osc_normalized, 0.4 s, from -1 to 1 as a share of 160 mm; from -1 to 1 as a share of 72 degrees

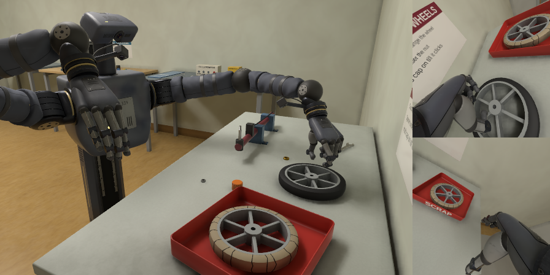R 530 -209 222, 0 0 -100, 100 0 0, 96, tips 15 -12 123, 21 106 124, 4 106 125, -13 107 122, -28 104 102. L 719 322 73, 4 -3 -100, -87 49 -5, 29, tips 16 -17 107, 16 -78 108, 6 -43 74, -10 -40 66, -21 -39 59. Base. Camera 1069 -427 434, -70 62 -35, 66 75 0

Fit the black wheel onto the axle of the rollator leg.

[0.000, 0.000, 0.000, 0.000, 0.000, 0.000, -1.00, 0.000, 0.000, 0.000, 0.000, 0.000, 0.000, 0.000, 0.000, 0.000, 0.000, 0.000, 0.000, 0.000, 0.000, 0.000, 0.002, 0.011, -0.003, 0.000, 0.000, 0.000, 0.39, 0.000, 0.000, 0.000, 0.000, 0.000, 0.000, 0.000, 0.000, 0.000, 0.000, 0.000, 0.000, 0.000, 0.000, 0.000, 0.000, 0.000, 0.000]
